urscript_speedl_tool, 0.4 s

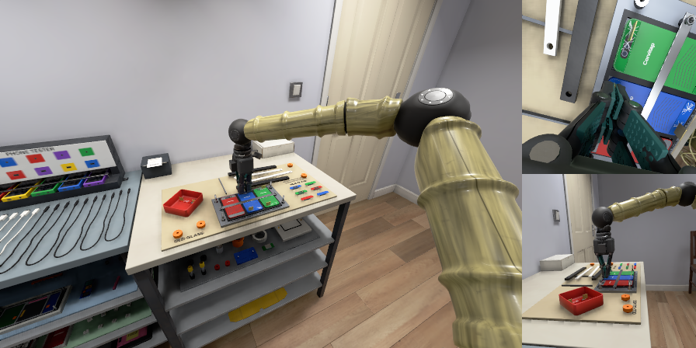R -65 428 631, 0 100 0, 41 0 -91, 0. Camera 475, 0 50 87, 100 0 0

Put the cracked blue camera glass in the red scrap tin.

speedl(in_tool([0.001, 0.000, -0.015, 0.00, 0.00, 0.00]), a=5)
rq_move(255)
